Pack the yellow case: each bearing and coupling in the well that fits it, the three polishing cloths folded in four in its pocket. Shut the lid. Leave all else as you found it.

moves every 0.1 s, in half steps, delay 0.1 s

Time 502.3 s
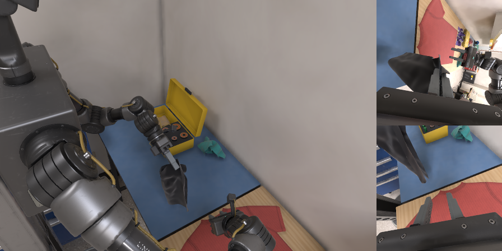C541 R533726386475571566593500536033e511662296 L496706424557560443524422442002e404691478

hold
hold
hold
hold
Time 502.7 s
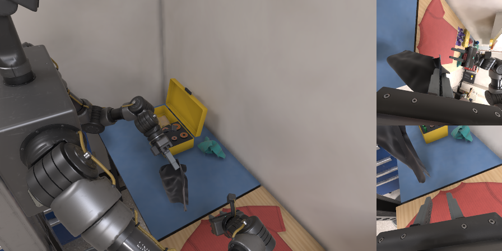C541 R533726386475571566593500536033e511662296 L496706424557560443524422442002e404691478

hold
hold
hold
hold
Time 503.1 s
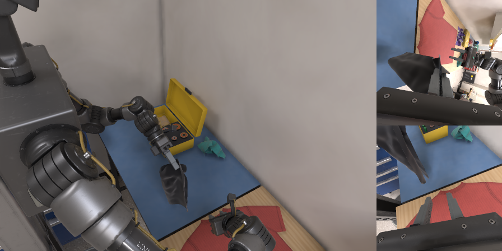C541 R533726386475571566593500536033e511662296 L496706424557560443524422442002e404691478

hold
hold
hold
hold
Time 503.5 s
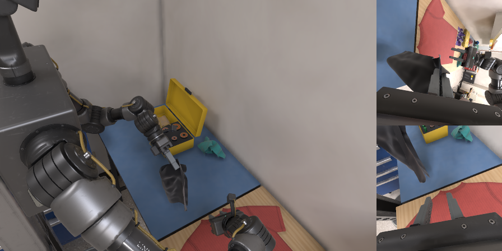C541 R533726386475571566593500536033e511662296 L496706424557560443524422442002e404691478

hold
hold
hold
L498500499505500505500
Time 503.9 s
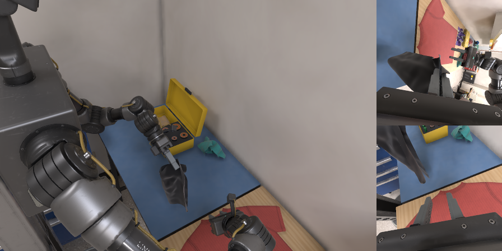C541 R533726386475571566593500536033e511662296 L496706424557560443524422442002e404691478

L498502499507500512500e533478524
L500502500510502515500e548464538
L499504504512502518500e555456542
L499502504514502518500e562450540
